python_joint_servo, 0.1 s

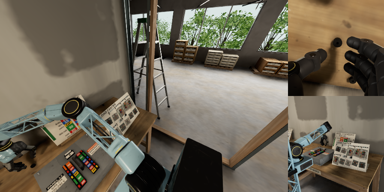R joints 7 71 65 67 -61 77 -48, 843 314 85, -1 0 -100, -18 98 0, 35, tips 0 -30 176, 30 29 178, 0 28 178, -30 29 178. Torso joints 526. Base. Camera -12 129 836, 44 -70 -56, -84 -53 0
arm.servo_j([0.124, 1.237, 1.134, 1.168, -1.068, 1.337, -0.845])
arm.gripper.move(0.035)
arm.move_thumb(0.000, -0.030, 0.176)
arm.move_index(0.030, 0.029, 0.178)
arm.move_middle(0.000, 0.028, 0.178)
arm.move_ring(-0.030, 0.029, 0.178)
torso.move(0.526)
base.move(0.000, 0.000, 0.000)

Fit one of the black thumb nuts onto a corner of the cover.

arm.servo_j([0.127, 1.235, 1.130, 1.182, -1.075, 1.320, -0.836])
arm.move_thumb(0.000, -0.031, 0.176)
arm.move_index(0.030, 0.029, 0.179)
arm.move_middle(0.000, 0.028, 0.179)
